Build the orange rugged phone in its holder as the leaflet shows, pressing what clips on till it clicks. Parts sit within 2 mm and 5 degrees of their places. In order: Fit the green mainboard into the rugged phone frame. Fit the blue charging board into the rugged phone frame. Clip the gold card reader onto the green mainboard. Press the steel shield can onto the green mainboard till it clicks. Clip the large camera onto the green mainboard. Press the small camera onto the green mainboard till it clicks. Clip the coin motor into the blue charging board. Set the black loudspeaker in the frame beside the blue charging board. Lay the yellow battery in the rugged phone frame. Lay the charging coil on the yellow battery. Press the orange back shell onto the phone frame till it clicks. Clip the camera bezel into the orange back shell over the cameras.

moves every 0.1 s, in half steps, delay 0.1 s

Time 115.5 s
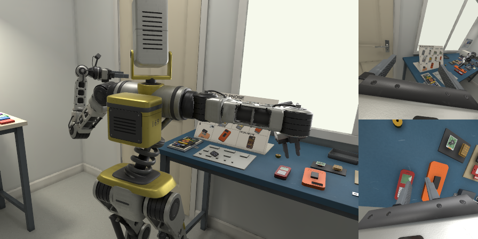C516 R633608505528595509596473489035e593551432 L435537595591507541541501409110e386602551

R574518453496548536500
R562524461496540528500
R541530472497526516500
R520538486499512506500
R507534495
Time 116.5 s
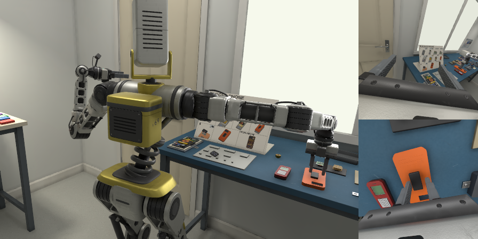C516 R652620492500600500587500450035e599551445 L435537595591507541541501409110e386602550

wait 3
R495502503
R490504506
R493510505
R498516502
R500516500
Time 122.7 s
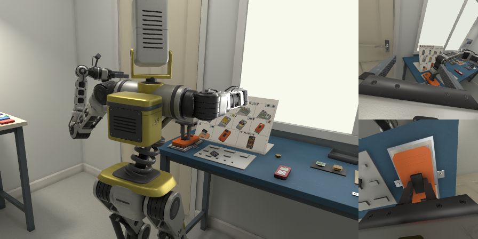C516 R517619578500600500417500556027e572552533 L435537595591507541541501409110e387602550

hold
R500504500
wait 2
R500508500
R500512500
R500522500
R500530500
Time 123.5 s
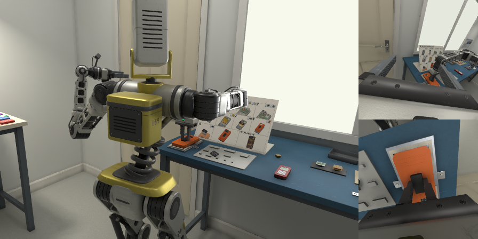C516 R517620578500600500417500556027e572552533 L435537594591507541541501409110e387602550

R500538500
R500542500
R500544500
R500542500
R500536500
R500526500
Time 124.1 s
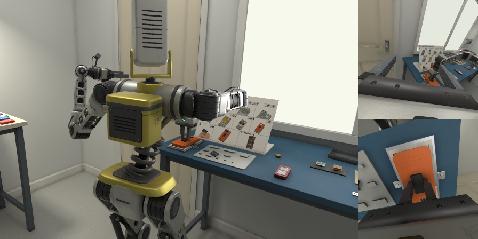C516 R517620578501600500417500556027e572553533 L435537594591507541541502409110e387602550

R500514500
R500506500
R500504500
hold
hold
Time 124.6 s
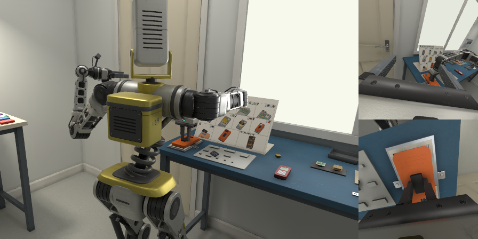C516 R517620578501600500417500556027e572553533 L435537595591507541541501409110e387602550

hold
R500504500498500502510
R500504500498500502504
hold
R500502500500500500500
hold
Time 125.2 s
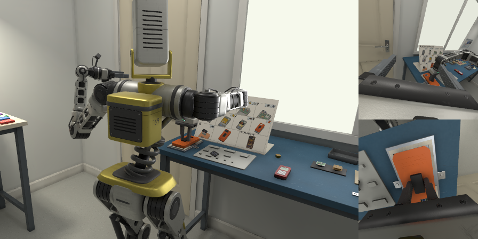C516 R517620578500600500417500556030e572553533 L435537595591507541541501409110e387602550

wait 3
R500492500
R500482500
R505468495506502499500
R516460485513506497523
R540468466524516495500
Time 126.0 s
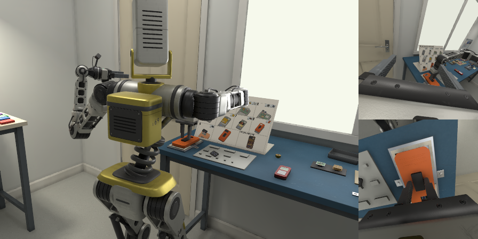C516 R517616578500600502417499556031e573551532 L435537595591507541541501409110e387602550

R563482448532524493500
R577492437526530492500
R585500433517534489500
R588504427508536483500
R587506421501536478500e530486449
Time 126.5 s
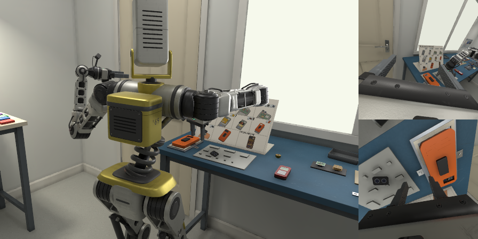C516 R535611564511597523432490573054e590546515 L435537595591507541541501409110e387602550

R575508422500534473500e520490466
R558512431502528474500
R535524454502516484500
R515534481499506494500
R505530495498502498500
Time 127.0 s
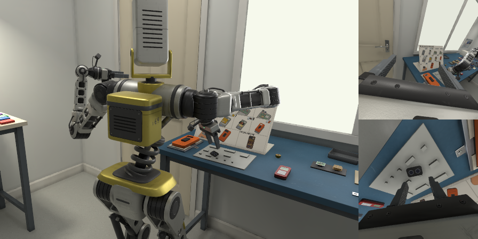C516 R553615545535591520453499588054e596546505 L435537595591507541541501409110e387602550

R500520500
R500512500
R500504500
hold
hold
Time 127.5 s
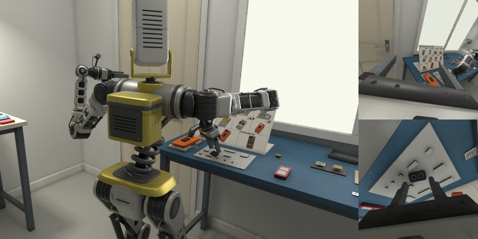C516 R553620544536591519454500589054e596548506 L435537595591507541541501409110e387602550

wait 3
R500504500
R500508500500500498500
R500514500
R500518500
R500516500
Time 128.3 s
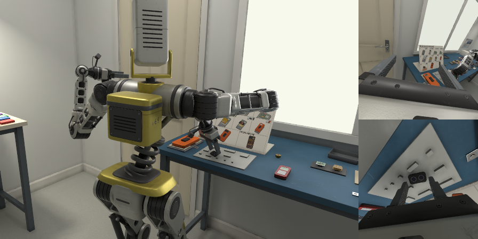C516 R553622544537591519454500589054e596549507 L435537595591507541541501409110e387602550

R500510500
hold
hold
hold
R500500500500500500460
R500500500500500500460
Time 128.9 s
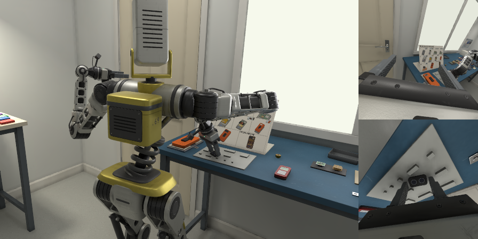C516 R553624544537591519454500589054e596551507 L435537595591507541541501409110e387602550

R500500500500500500460
R500500500500500500490
R500500500500500500490
R500500500500500500490
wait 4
R500492500
R500480500
R500462502
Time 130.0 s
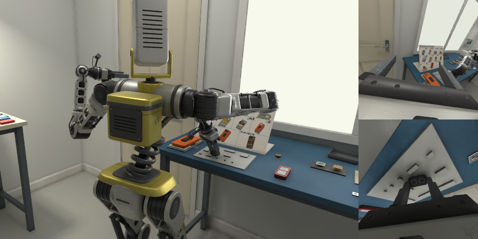C516 R553622544537591519454500589045e596550507 L435537595591507541541501409110e387602550

R498452508502498502500
R491456533501492513500
R480468561503486521500
R463482582508476526500
R447492589511470525500
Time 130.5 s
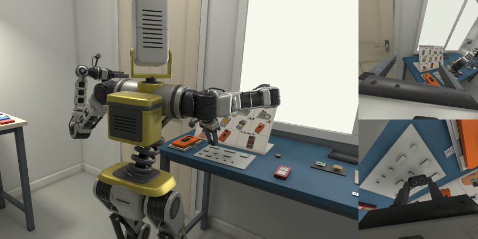C516 R550612554525594523447493585045e597545505 L435537595591507541541501409110e387602550

R439496589506468518500e476500544
R439498589500468510500
R440500593485470503500
R442502596471472500500
R447506589467476503500
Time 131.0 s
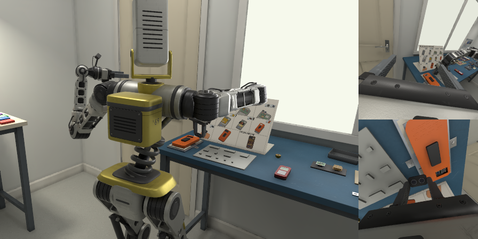C516 R532611582506598519425492565045e582545525 L435537595591507541541501409110e386602550

R456508576466480505500
R470516553474484506500
R481526531487490505500
R493530515
R501522506500498500500
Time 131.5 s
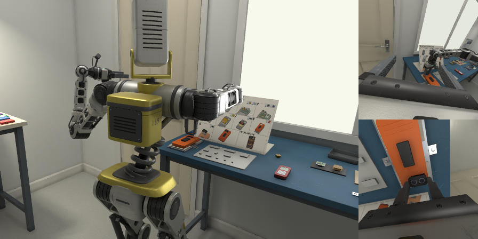C516 R524616595500600500417500556045e567550537 L435537595591507541541501409110e386602550

R502512500
hold
R500502498
hold
hold
hold
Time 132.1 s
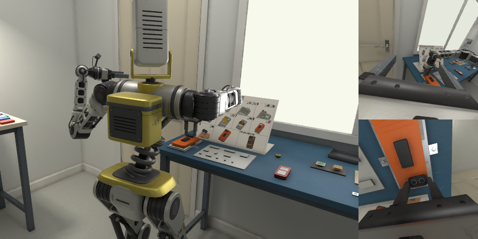C516 R524618595500600500417500556045e566552537 L435537595591507541541501409110e387602550

hold
R502502500
R502506500498500502500
R500510500
R498508500
R500504500
hold
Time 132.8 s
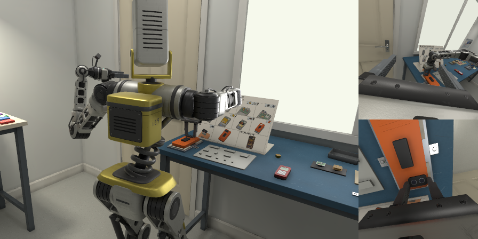C516 R525620595500600499417500556045e566552537 L435537595591507541541501409110e387602550

hold
R500508500
R500514500
R500522500
R500532500
R500536500
hold
R500530500
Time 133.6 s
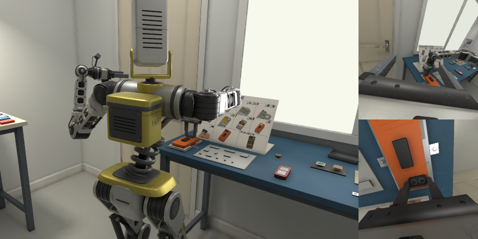C516 R525620595500600500417500556045e565553537 L435537594591507541541502409110e387602550

R500524500
R500514500
R500502500
R500500500
hold
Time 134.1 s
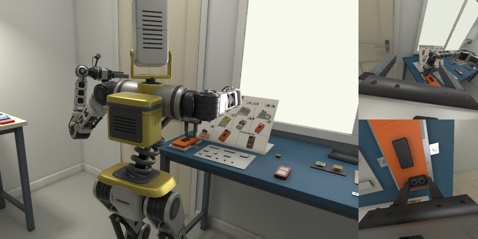C516 R525620595500600499417500556045e566553537 L435537595591507541541501409110e387602550

hold
hold
R500500500500500502510
R500500500500500502505
hold
hold
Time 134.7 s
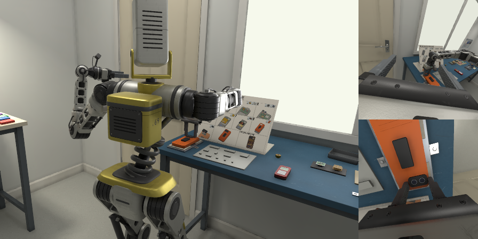C516 R525620595499600500417499556050e566553537 L435537595591507541541501409110e386602550

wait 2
R500492500
R500480500
R500464498
R499452494502504498500
R496450481506512499500
